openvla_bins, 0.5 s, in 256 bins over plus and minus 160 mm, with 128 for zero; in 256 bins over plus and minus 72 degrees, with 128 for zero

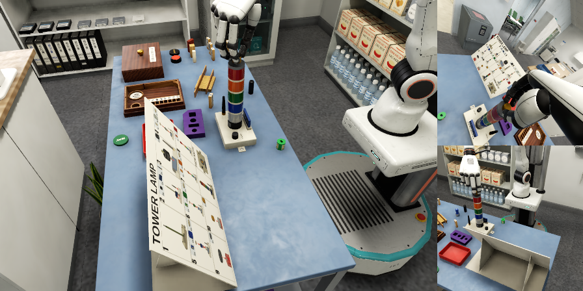R 55 -264 831, -2 72 69, -70 49 -53, 16, tips 21 48 176, 34 86 177, 9 86 177, -15 61 79, -31 59 72. Base. Camera 710, -2 -70 -71

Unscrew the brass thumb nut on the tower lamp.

127 128 129 127 84 83 3 128 128 128 128 128 128 128 128 128 128 128 128 128 128 128 128 128 128
